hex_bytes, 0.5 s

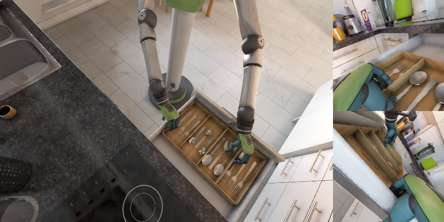R 73 780 305, -2 94 -35, 71 -24 -66, 57, tips 15 -12 123, 21 59 125, 4 60 125, -13 60 122, -28 62 109. L 375 770 137, -28 89 -36, -41 22 88, 27, tips 15 -25 124, 21 -67 125, 4 -67 125, -12 -64 122, -27 -70 109. Camera 801, 5 90 44, 100 -6 0

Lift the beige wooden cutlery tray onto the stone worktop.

7FD7C07F38008008006888008008008008008008008008008008008008008008007FC80780B800800800D158037B48018007DF80280084F8018008638017FD871801
